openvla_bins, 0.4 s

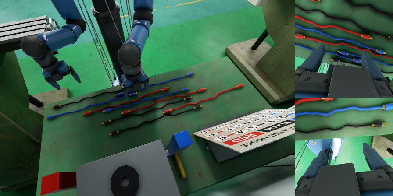R -409 -77 679, 4 50 87, -92 36 -17, 94. L -53 -32 638, 4 50 87, -92 36 -17, 94. Base. Camera 667, -4 -50 -87

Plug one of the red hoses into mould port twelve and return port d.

128 128 128 128 128 128 255 128 128 128 128 128 128 255 180 119 115
